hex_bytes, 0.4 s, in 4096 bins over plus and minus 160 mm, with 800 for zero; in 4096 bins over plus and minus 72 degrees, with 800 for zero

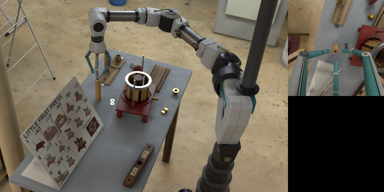R -147 1197 1519, 1 100 0, 86 0 -51, 49, tips 0 -31 200, 26 15 199, -27 15 200. Base. Camera 1378, 5 66 75, 100 -7 0

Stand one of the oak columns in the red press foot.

7FD804827800800800C818008167FB7E87EF80183A7DC7FC800800800
